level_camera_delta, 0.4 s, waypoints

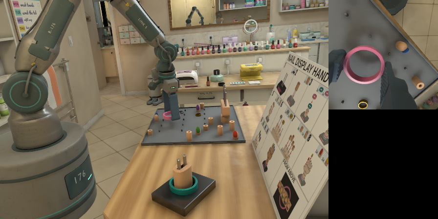R -16 365 1028, -4 99 10, -33 -11 94, 66. Camera 1291, -3 33 95, 100 10 0

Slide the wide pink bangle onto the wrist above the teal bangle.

R496442347500481500490
